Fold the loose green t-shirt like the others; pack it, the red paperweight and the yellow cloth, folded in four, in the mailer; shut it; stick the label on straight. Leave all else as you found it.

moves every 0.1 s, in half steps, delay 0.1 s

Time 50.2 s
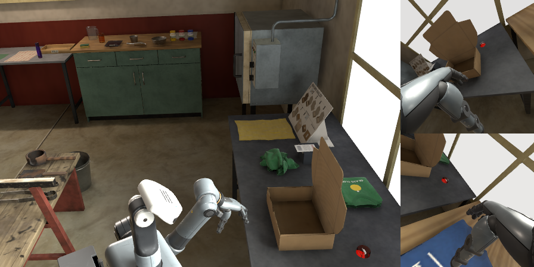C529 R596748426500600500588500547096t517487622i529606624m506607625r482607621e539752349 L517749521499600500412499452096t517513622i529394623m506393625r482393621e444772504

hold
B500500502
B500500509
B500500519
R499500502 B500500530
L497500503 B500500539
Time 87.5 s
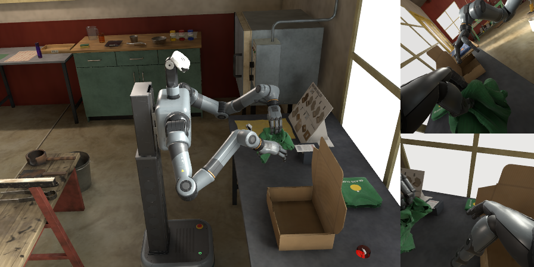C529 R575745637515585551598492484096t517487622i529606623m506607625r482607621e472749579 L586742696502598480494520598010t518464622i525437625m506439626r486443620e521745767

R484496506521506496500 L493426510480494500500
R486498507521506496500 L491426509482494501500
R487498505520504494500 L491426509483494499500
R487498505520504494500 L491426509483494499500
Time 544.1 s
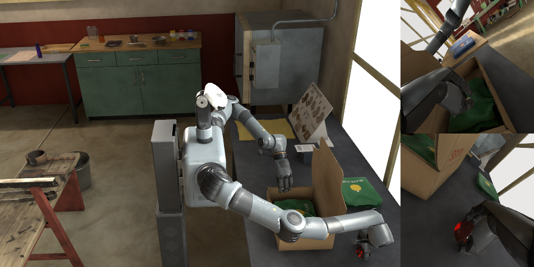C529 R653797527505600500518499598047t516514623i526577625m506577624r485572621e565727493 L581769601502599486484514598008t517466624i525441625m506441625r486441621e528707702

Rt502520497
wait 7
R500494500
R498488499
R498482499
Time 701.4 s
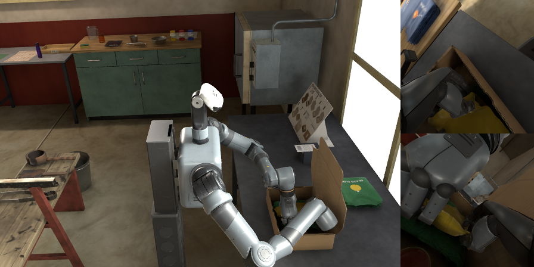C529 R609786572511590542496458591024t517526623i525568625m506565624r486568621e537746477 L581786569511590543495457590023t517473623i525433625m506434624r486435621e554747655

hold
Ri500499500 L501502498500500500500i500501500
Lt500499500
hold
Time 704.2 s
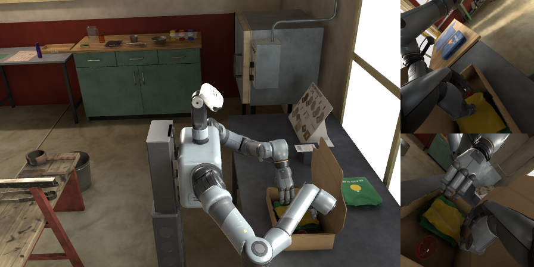C529 R604765553513597519504480598032t517522623i526571625m506571624r485570621e532728463 L577762577510599508492493599030t517476623i526430625m506430625r485430621e542750671

R489492491496508500500 L498492539493494501500
R489492491497508501500 L497494540493496501500
R489492491497508503500 L497494540495496502500
R489494491495506502500 L499494541495496502500
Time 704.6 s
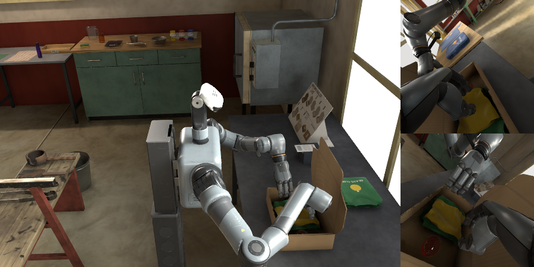C529 R602763551513598516510483598032t517522623i526571625m506571624r485570621e529725460 L577761586509600503488499599030t517476623i526430625m506430625r485430621e534750678

R489494491495506502500 L500492539493496501500
R489494491495508502500 L499492537493496501500e456526505
R491494491 L498494530495496502500e458560466
R492496494497504501500 L499496522497496501500e464572443
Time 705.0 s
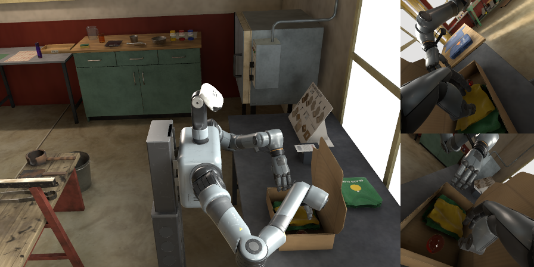C529 R599762549513599511515487598032t517522623i526571625m506571624r485570621e527722458 L577759594508600498485504599030t517476623i526430625m506430625r485430621e525752682

L501498512e480548456
L500500504500500500500
hold
hold
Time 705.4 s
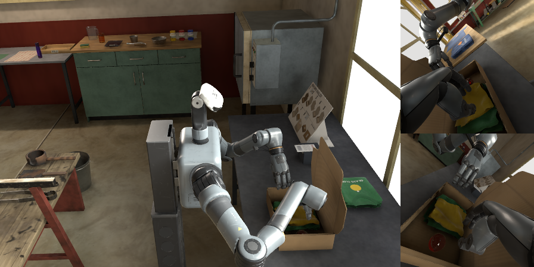C529 R599762548512599511517487598032t517522623i526571625m506571624r485570621e526721458 L576759596508600496484505599030t517476623i526430624m506430625r485430621e520762674

B499500500
B490500500
B475500500
B461500500
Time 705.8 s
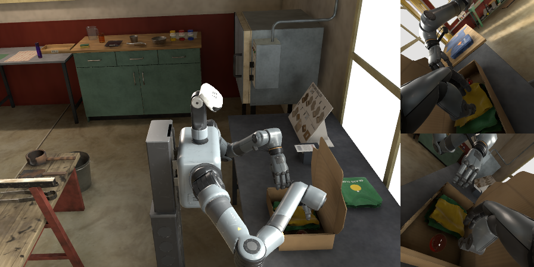C529 R597762548512599511517488598032t517522623i526571625m506571624r485570621e525721458 L575759596507600496484505599030t517476623i526430624m506430625r485430621e519762674

B453500500
B453500500
L500500500 B462500500
B478500501
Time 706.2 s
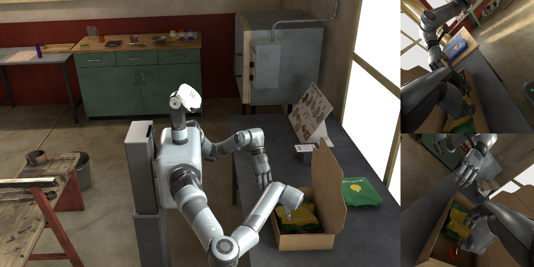C529 R574761549513599511516487598032t517522623i526571625m506571624r485570621e503721458 L552758596508600496484505599030t517476623i526430624m506430625r485430621e497762674

hold
hold
hold
hold
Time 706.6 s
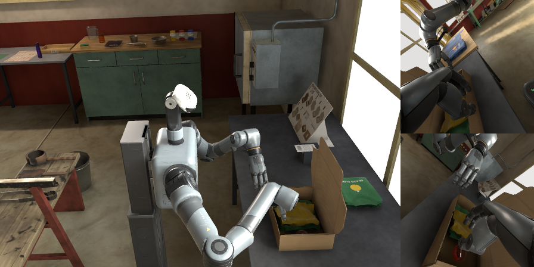C529 R574762549512599511516488598032t517522623i526571625m506571624r485570621e501721458 L552759597507600496484505599030t517476623i526430624m506430625r485430621e495762675

hold
hold
hold
hold
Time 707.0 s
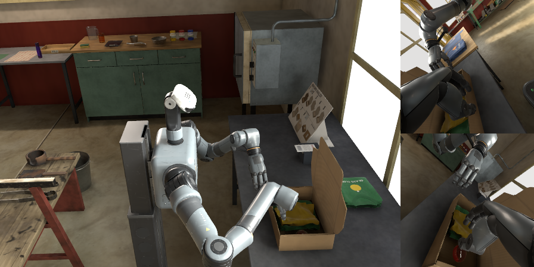C529 R573761549512599511516487598032t517522623i526571625m506571624r485570621e501721458 L551759597508600496484505599030t517476623i526430624m506430625r485430621e495762675

R504492502500504500500t500494500i501506500m500506500r499507500 L506498501495496502500t500506500i501494500m500494500r499494500
R503482503502510501500t500488500i501512500m500512500r499511500 L511492500489490504500t500512500i501489500m500489500r499489500
R508472506503514499500t500487500i501513500m500513500r499512500 L517490501486484507500t500514500i501486500m500486500r499486500
R512468508503518499500r499509499 L522488501481478509500t500510500
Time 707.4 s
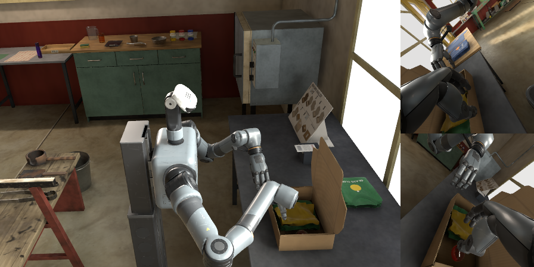C529 R574758550513599511522486597052t517513623i527581625m506581624r484580622e501720458 L553758596505599490477510597050t517486624i527420625m506420625r484420621e494763673

R515464507503520499500 L523486502478476510500
R513464506503522499500r500502500 L525486502478478510500
R512462508503522499500 L524488500478478510500
R512462508503520499500 L524488500478476510500
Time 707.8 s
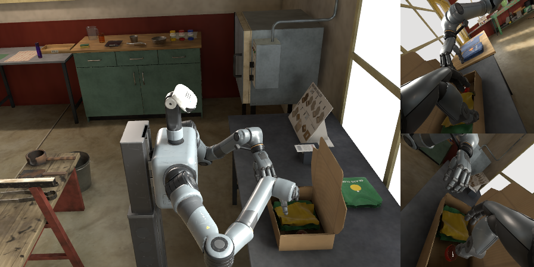C529 R577751551515598510536485592060t517509623i527585625m506585624r484585621e502719458 L558755596501597477462522590060t517491624i527415625m506415625r484415621e492765671

R512462508503520499500 L523486502478476510500
R513464506503520499500 L525488502478478510500
R515464507503520499500 L523488502478478510500
R514466508504520500500 L523488502478476510500
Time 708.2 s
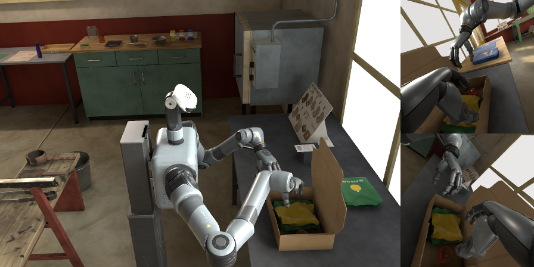C529 R580743552517598510549483585060t517508623i527585625m506585624r484585621e504717458 L563752596499592461445532577060t517491624i527415625m506415625r484415621e489768667

R512464508504522500500 L524486500478476510500
R512464508503522499500 L524488500478478510500
R512464508503520499500 L522488501479478508500
R514464508503520499500 L522488501479476508500e483516469
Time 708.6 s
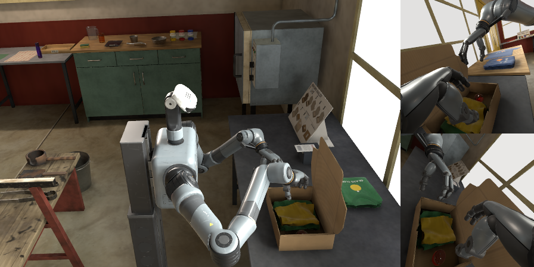C529 R583736554519598510562480576060t517508623i527585625m506585624r484585621e507716460 L568749596500584446430539561060t517491624i527415625m506415625r484415621e486771663

R515464507503520499500 L522488499478476510500
R515468507503520499500 L522490499478478510500
R516468507503520499500 L525492498478478510500
R516468509502520501500 L525492498478476510500
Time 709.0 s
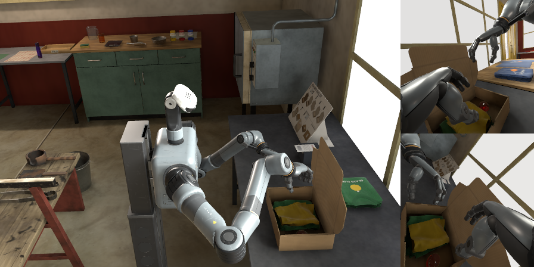C529 R586728555521597509573478565060t517508623i527585625m506585624r484585621e511715462 L573747595505575434419541541060t517491624i527415625m506415625r484415621e483774657

R517468510502520501500 L523492497478476510500
R518466508503520499500 L524490495478478510500
R518468508503518499500 L526492496479478508500e493506477
R520468509503518499500 L527494494478476510500e491504491
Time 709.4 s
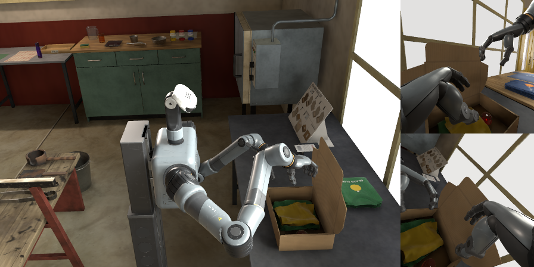C529 R590721557522597507582478553060t517508623i527585625m506585624r484585621e517713466 L579744594512564424410540519060t517491624i527415625m506415625r484415621e481777650

R522470510503520499500 L525496494478476510500e491502496
R522470510503520499500 L525494494478476510500e492502494
R519470511503518499500 L525494494478476510500e494502489
R520470509503518499500 L525494494478478510500e497504483
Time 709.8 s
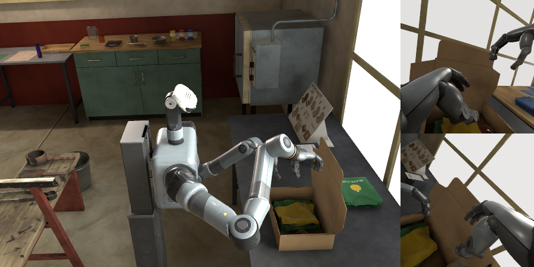C529 R595714560524597506589476539060t517508623i527585625m506585624r484585621e524710472 L586743593523551417406533494060t517491624i527415625m506415625r484415621e479777647

R520472509503518499500 L525494494478478510500e496504479
R522470510503520499500 L526494492479476508500e499504473
R521470512503520499500 L526494492479476508500e499504469
R519472511503518499500 L525494494478478510500e500504465
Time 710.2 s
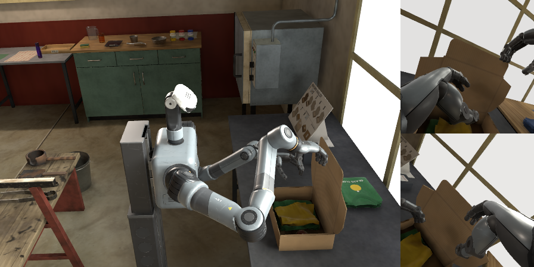C529 R599708562525597504593475527060t517508623i527585625m506585624r484585621e529708476 L591742591533541415406525476060t517491624i527415625m506415625r484415621e479778644

R520474509503518499500 L523494493478478510500e500504461
R521476507503518499500 L523496493478476510500e500504456
R523478508503518499500 L523496493478476510500e500502456
R528478510502516501500 L526494492479478508500e506498461
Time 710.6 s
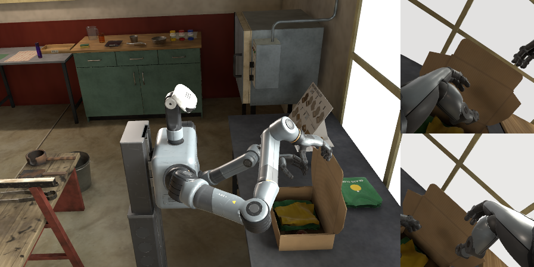C529 R604703563526597503596474514060t517508623i527585625m506585624r484585621e533704482 L597740590545529416411512457060t517491624i527415625m506415625r484415621e479779636

R552482516502508501500 L538496488483482508500e524496476
R572492519 L550498487486486507500e543494491
R569524517 L556498488489490504500e549492502
R548552510 L551500490494494504500e545490507
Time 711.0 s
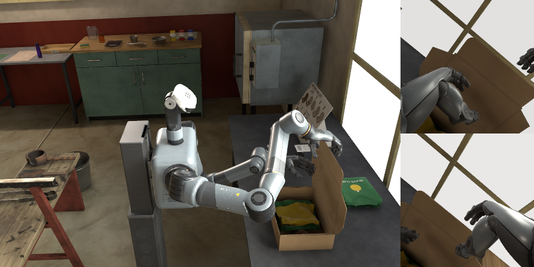C529 R617701567525597502596475508060t517508623i527585625m506585624r484585621e539701492 L607739587554521419417501445060t517491624i527415625m506415625r484415621e487778631

R523558503 L536498494497496501500e535490511
R502546501501500498500 L521498496e523494512
R496528500 Le511496509
L502498501
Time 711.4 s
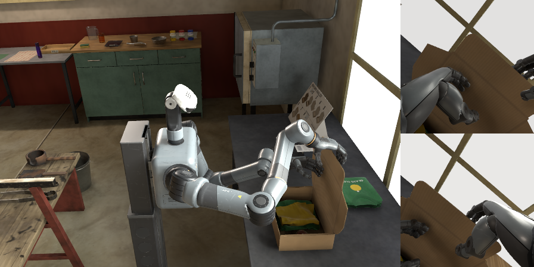C529 R620711568525597502596474508060t517508623i527585625m506585624r484585621e539706492 L613739586556521420418500443060t517491624i527415625m506415625r484415621e492776632

hold
hold
R493502501 Le504500506
R487504501500502500500 L503500499e505498513
R480504500 Le506498511
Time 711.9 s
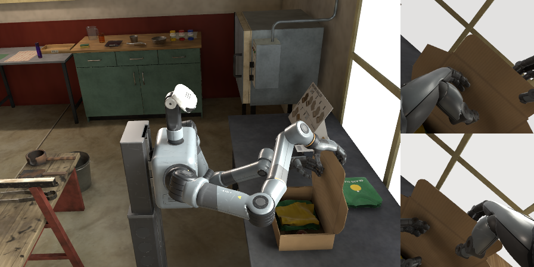C529 R619712568526597502596474508060t517508623i527585625m506585624r484585621e538707491 L613739586556521420418500443060t517491624i527415625m506415625r484415621e493776634

R476500500
R471500500
R471502500i500498500
R471506500
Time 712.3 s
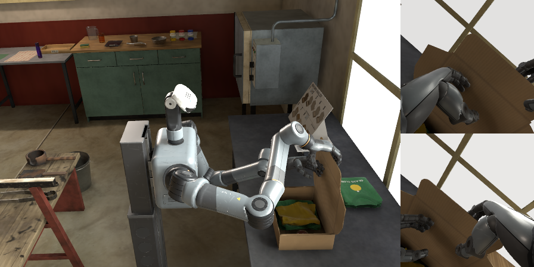C529 R614712568526597502596474507061t517508623i527587625m506585624r484585621e538707490 L613739586556521420418500443059t517491624i527415625m506417625r484415621e493776635

R471508502i500496500 Lm500497500
R472512503
R473516501i499494500m500499500 L502500501i500496500m500496500
R475520502 L502502501
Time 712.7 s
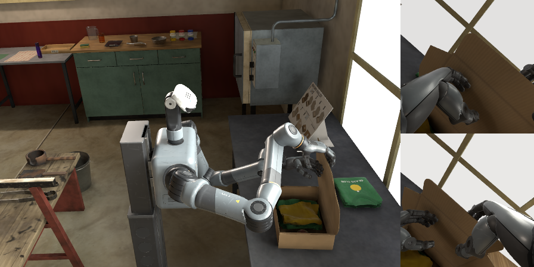C529 R609713568526596502596474507063t517508623i527588624m506586624r484585621e536709487 L613739586556521420418500443058t517491623i527419624m506416624r484415621e493776635

R477524503i499492500m500498500 L502504501500500500500i501494500e504498515
R479528502i499492501 L503506499i501492500e507498523
R482532501i499491501 L504508500i501491500e506498520
Ri499490501 Li501489500m500501500
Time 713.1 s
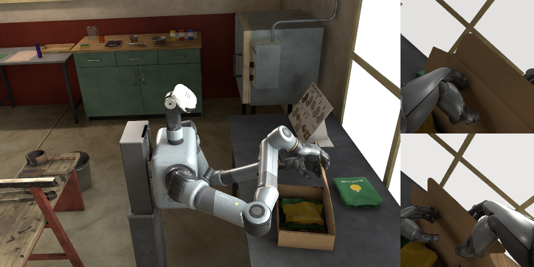C529 R603717568527596503596473507063t517508623i527589624m506586624r484585621e534712485 L613740586556520420418500443058t517491623i526421624m506413624r484415621e493776638

Ri499488500 Li501487500m500502500
R500512500i499488500 Li501486500
Ri499487500 Li501485500
Li501484500
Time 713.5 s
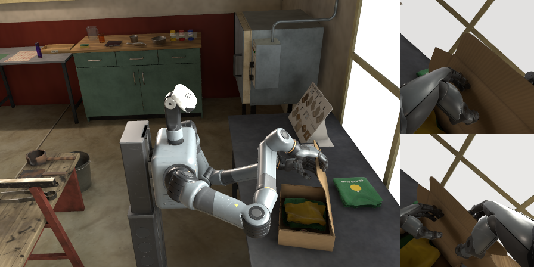C529 R603718568527596503596473507062t517508623i527588625m506585624r484585621e534712485 L613740586556521420418500443057t517491623i527421624m506415625r484415621e493776638

Ri499487500m500501500 Li502484500
Rm500501500 Li501485499
Ri499488499
hold
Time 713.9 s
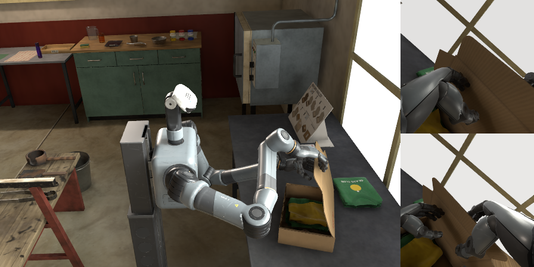C529 R603719568527596502596473507060t517508623i527585625m506585624r484585621e534712485 L613741586556521420418500443061t517491623i527414625m506415625r484415621e493776638

Li501491499
hold
R500502500i499493500 Li501494499
R504500500499502502500i499494500 Li500496499
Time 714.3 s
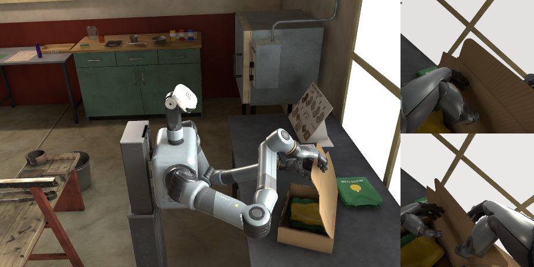C529 R603719568526596502596474507059t517508623i527581625m506585624r484585621e534712485 L613741586556521420418500443062t517491623i527410625m506415625r484415621e493776638

R510496498499504502500i500495500
R515494496499506502500i500497500 Li500498500
R520492494500508500500i500498500 Li500500501
R523490493500510500500i500500499 Li500504501
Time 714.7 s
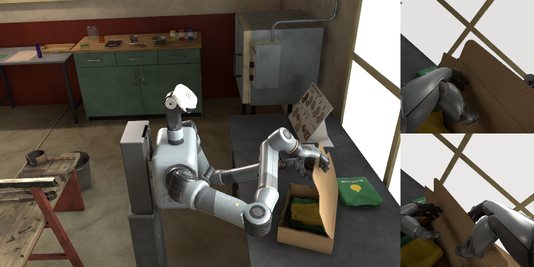C529 R605718567525597501597475503058t517508623i526579625m506585624r484585621e535711486 L613740586556521420418500443064t517491623i528407624m506415625r484415621e494776638

R523490493499510502500i500501500 Li499507500
R525490494499510502500i500502500
R521490496500510500500i500502500e508486512
R517494497500508500500i500502500 Li500501500
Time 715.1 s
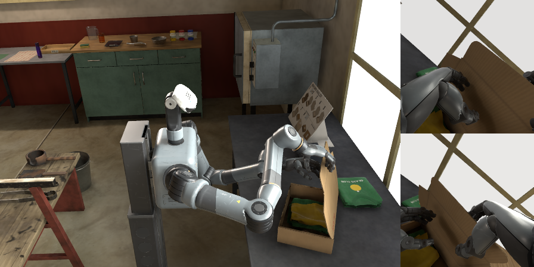C529 R610717566525597499597475497058t517508623i527581625m506585624r484585621e537710489 L613740586556521420418500443061t517491623i527414625m506415625r484415621e494776638

R511496496i500502500 Li500501500
Ri500502500
hold
hold
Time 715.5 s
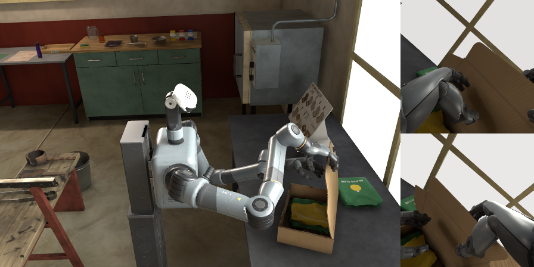C529 R613716565524597498597476493060t517508623i527584625m506585624r484585621e538708490 L613741586556521420418500443060t517491623i527415625m506415625r484415621e493775638

hold
hold
R501498503498504499500 L499498493502504496500e505500513
R504496506499510497500 L498498486503508493500e508496526
R505494509499514497500 L498498479506512487500e511492535
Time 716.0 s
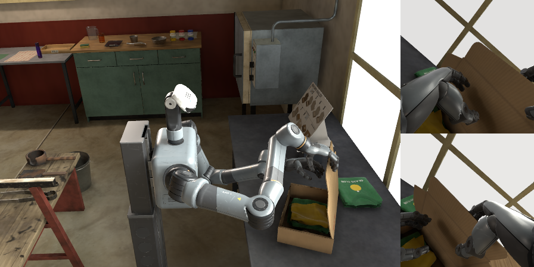C529 R613715565525597497596475490060t517508623i527585625m506585624r484585621e539708492 L613740585554520418416503445060t517491623i527415625m506415625r484415621e494775641

R506494511501518498500 L497498472507514484500e512492532
R506494511499520497500 L496498470508516482500e512494523
R505494513499520497500 L497496468506518481500
R504490515499520497500 L497496462506518481500
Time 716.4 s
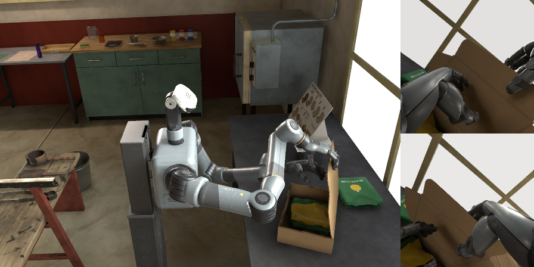C529 R614714567526596493594473479060t517508623i527585625m506585624r484585621e541707496 L612740579548519414412515454060t517491623i527415625m506415625r484415621e496774645

R503492517499518497500 L495496456507516484500
R502492516499516497500 L497494453507514485500
R500492515499514497500 L501492454506512487500
L505490463504508491500
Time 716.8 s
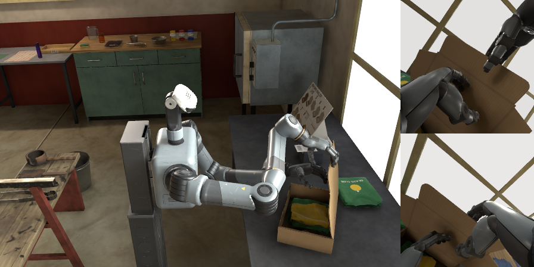C529 R615712571527596489590471467060t517508623i527585625m506585624r484585621e543705504 L612738570540518410410528465060t517491623i527415625m506415625r484415621e500772646

R499498502500504500500 L509490475
L506492487
hold
L500500500
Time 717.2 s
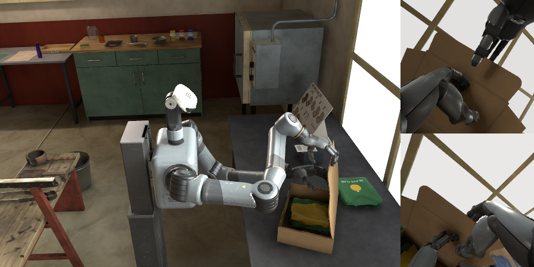C529 R615712571527596489588470464061t517508623i527585625m506585624r484585621e544704506 L613737565538518409410531468060t517491623i527415625m506415625r484415621e503771644

R499500502
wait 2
R492502503
R484506506502498501500 L500498500
R482506507 L501498498498500499500
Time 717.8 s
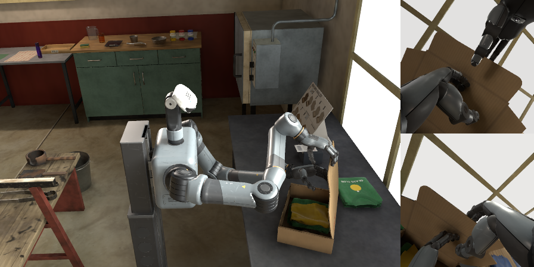C529 R614712572527595489588470464061t517508623i527585625m506585624r484585621e544704506 L613737565539518409410531468060t517491623i527415625m506415625r484415621e503771643

R482508507
R481510509 L501500498500500500500
R481512509m500498500 Lm500498500
R481516509499500502500i500497500m500497500 Lm500497500
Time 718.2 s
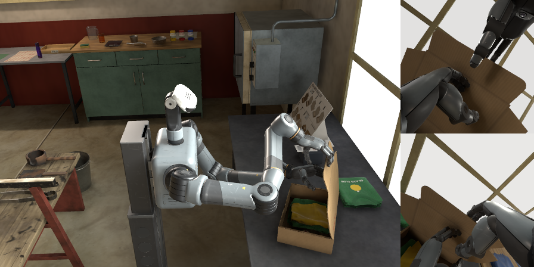C529 R610713573528596490589471464062t517508623i527587624m506587625r484587621e544706506 L613737565539517410411530467058t517491623i527416624m506417624r484415621e503771642

R483518510r500497499 Li500498500m500496500
R483520508i500495500m500496500e500504500 Lm500494501
R486522507m500495500 Li500496500
R491516505i499495501r500497500 Lm500493501
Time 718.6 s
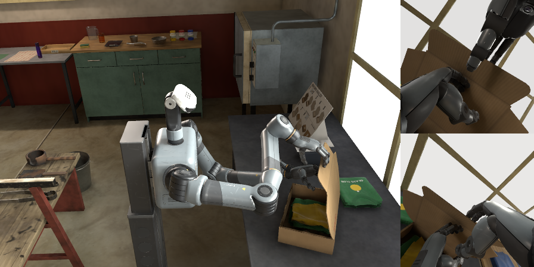C529 R607716574528595489589470464063t517508623i527587624m506587625r484586620e544707505 L613737565539517410411530467057t517491624i527418624m506418624r484415621e502771642

Ri499495501m500495500 Li500495501
Ri499494501m500495500 Lm500493500
hold
Rm500495500 Li501494500m500494500
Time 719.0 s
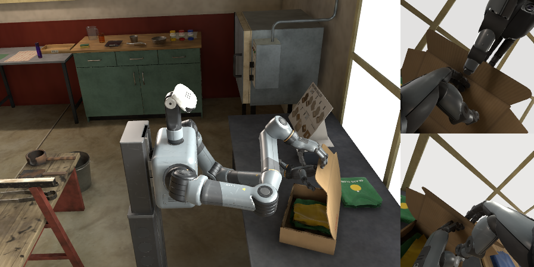C529 R606717575528595489589470464062t517508623i527586625m506586625r484585621e544707505 L613737565539517410411530467059t517491624i527417625m506416625r484415621e502771642

Rr500499501
Ri499494499m500495499
R495506502
R489510506500500504500m500495499 L504494495502502495500i501494499
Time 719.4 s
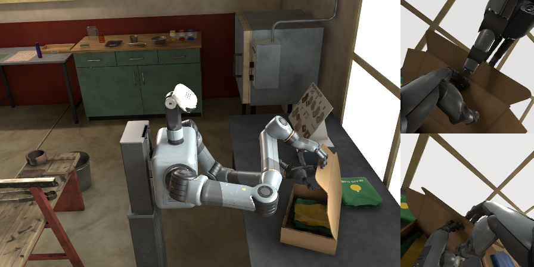C529 R606717575528596489589470464061t517508623i527585625m506586625r484584621e544707505 L613738565539517410410530467059t517491624i527417625m506414625r484415621e502771642

R482514507501500507500m500495499 L507496494503504488500i501493499m500496500
R481518509503498508500r500500499 L509500495500504485500
R483522508503498508500 L508504497498504484500
R486524507503500508500r500501500 L508504497497504481500
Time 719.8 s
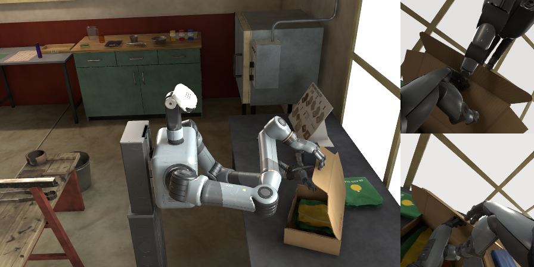C529 R604719576525596490590474464061t517508623i527585624m506586624r484584621e544709506 L614738564539516409412535468060t517491624i527416625m506414625r484415621e502772641

R487526505503500508500m500493499 L505506498497504481500
R489528504501500507500m500493500r500501500 L505510498498502484500
R492530503501500507500i500497500 L505516498499502488500m500497500
R495532502i500498500 L505524498
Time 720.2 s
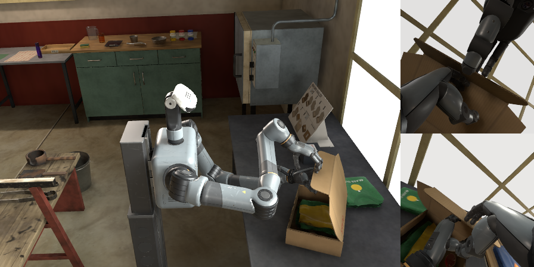C529 R601723577521597492591478464060t517508623i527583624m506586624r484585621e543711506 L615740564539510408416545469061t517491624i527413624m506414625r484415621e500773637

R499534502 L503530497i500499500
R503532499i500502500 L503536499m500498500
R503530499i500503500 L500534500i500501500m500499500
R505528498i500504500m500499500 L500532500
